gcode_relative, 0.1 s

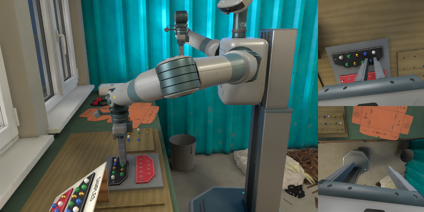R 324 -261 336, 0 0 -100, 0 -100 0, 128. L 545 366 41, 0 0 -100, 17 -98 0, 20. Base. Camera 300 1240 537, 10 -95 -29, -99 -10 -3

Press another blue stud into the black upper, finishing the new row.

T2 G91 G1 X0.8 Y-5.1 Z9.2 A0.0 B0.0 C0.0 S24.2
